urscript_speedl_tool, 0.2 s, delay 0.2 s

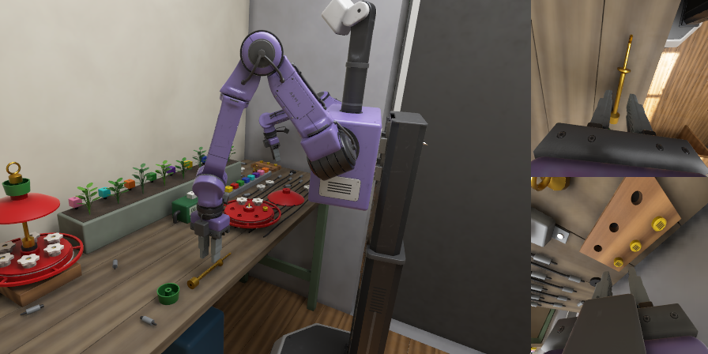R 86 518 1779, 29 95 9, -30 0 95, 31. L -124 521 813, 0 100 0, 88 0 -48, 28. Base. Camera 1381, 2 33 94, 100 -5 0

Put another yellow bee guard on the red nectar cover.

speedl(in_tool([0.003, 0.003, 0.006, -0.02, 0.01, 0.01]), a=5) # right
rq_move(255) # right
speedl(in_tool([0.000, 0.000, 0.000, 0.00, 0.00, 0.00]), a=5) # left
rq_move(180) # left
set_base([0.000, 0.000, 0.00])
